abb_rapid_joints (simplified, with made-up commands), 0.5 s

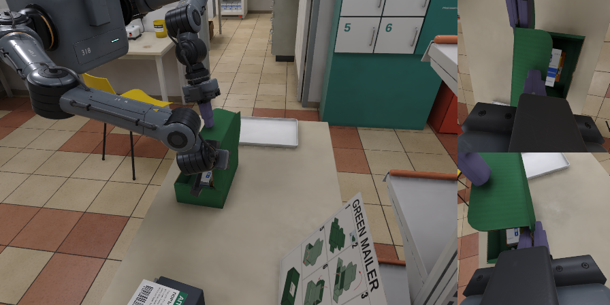R joints 80 29 -95 50 -60 53 19, 606 -141 190, -13 81 -58, 99 17 1, 7. L joints 105 2 -107 84 -64 1 92, 540 -82 259, 28 -16 -95, -95 -17 -26, 0. Torso joints 488. Base. Camera 963 -779 722, -38 72 -58, 90 44 -3
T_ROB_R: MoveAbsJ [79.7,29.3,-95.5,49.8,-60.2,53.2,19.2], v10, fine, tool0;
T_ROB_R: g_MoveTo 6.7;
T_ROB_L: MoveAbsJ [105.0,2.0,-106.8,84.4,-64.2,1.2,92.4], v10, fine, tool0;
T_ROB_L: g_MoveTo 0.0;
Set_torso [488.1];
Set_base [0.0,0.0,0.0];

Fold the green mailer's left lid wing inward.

T_ROB_R: MoveAbsJ [79.5,29.3,-95.6,49.6,-60.3,53.2,19.2], v10, fine, tool0;
T_ROB_R: g_MoveTo 0.3;
T_ROB_L: MoveAbsJ [102.0,36.5,-103.0,108.2,-50.3,-4.3,91.0], v300, fine, tool0;
T_ROB_L: g_MoveTo 30.0;
Set_base [0.1,-0.1,0.0];
